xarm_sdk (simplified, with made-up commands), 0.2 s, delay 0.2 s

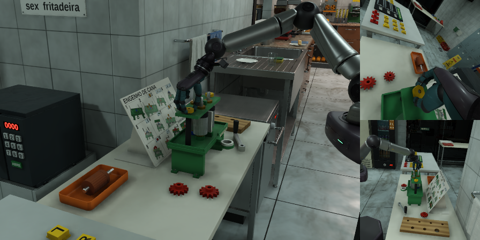R 628 -104 994, -2 2 -100, 87 49 0, 26, tips 13 26 124, 24 66 125, 6 68 125, -10 40 63, -21 39 56. Base. Camera 613 1074 1380, 4 -94 -34, -100 -5 1
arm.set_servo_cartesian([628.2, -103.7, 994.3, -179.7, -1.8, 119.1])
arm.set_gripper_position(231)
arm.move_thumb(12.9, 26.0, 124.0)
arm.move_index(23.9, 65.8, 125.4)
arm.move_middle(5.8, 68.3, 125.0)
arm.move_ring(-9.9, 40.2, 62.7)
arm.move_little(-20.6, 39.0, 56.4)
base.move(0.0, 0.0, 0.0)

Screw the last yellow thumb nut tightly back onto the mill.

arm.set_servo_cartesian([628.3, -103.9, 993.8, -179.1, -0.8, 75.0])
arm.set_gripper_position(76)
arm.move_thumb(20.7, 56.2, 112.4)
arm.move_index(21.1, 48.8, 120.0)
arm.move_middle(5.8, 51.8, 118.1)
arm.move_ring(-9.8, 40.2, 58.7)
arm.move_little(-20.6, 39.8, 52.6)
base.move(-0.2, -0.1, 0.0)
